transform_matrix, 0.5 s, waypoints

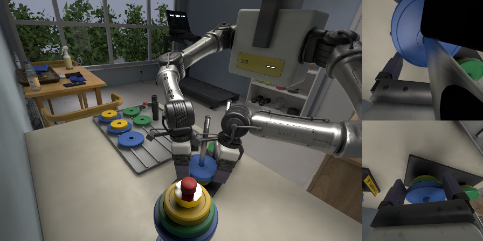R 564 73 83, -10 10 -99, -73 -68 0, 83. L 489 150 79, 10 -10 -99, -72 -70 0, 83. Base. Camera 881 386 479, -60 -64 -48, -75 66 6
right matrix: 0.675 -0.731 -0.101 0.564 -0.724 -0.682 0.101 0.073 -0.143 0.005 -0.990 0.083; gripper: 0.083
left matrix: 0.692 -0.716 0.097 0.489 -0.709 -0.699 -0.099 0.150 0.138 0.000 -0.990 0.079; gripper: 0.083
base: 0.000 0.000 0.000

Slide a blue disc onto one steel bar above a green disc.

right matrix: 0.678 -0.725 -0.122 0.567 -0.715 -0.689 0.123 0.071 -0.174 0.004 -0.985 0.083; gripper: 0.094
left matrix: 0.687 -0.716 0.125 0.484 -0.705 -0.698 -0.121 0.156 0.174 -0.005 -0.985 0.082; gripper: 0.094
